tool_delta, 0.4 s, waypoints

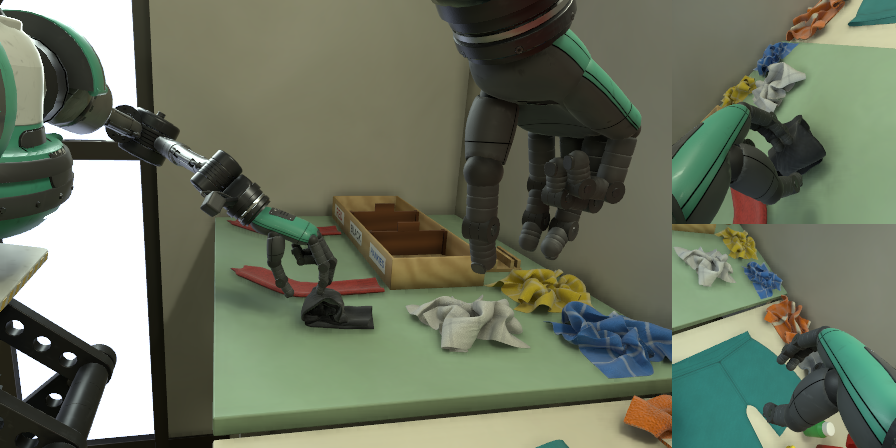R 122 99 339, -1 100 0, 78 0 63, 49, tips 15 15 125, 23 79 126, 6 79 126, -10 40 66, -22 39 59. L -36 321 798, 21 98 -2, -97 21 8, 35, tips 15 -22 125, 24 -72 125, 7 -71 126, -10 -40 66, -22 -39 59. Base. Camera 377, 1 26 97, 100 -4 0

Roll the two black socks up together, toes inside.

R500500500t500500500m500500500r500500500l500499499 L500504519503501500499t500499500i500501500m500500500r500500499l500500500 B500500500
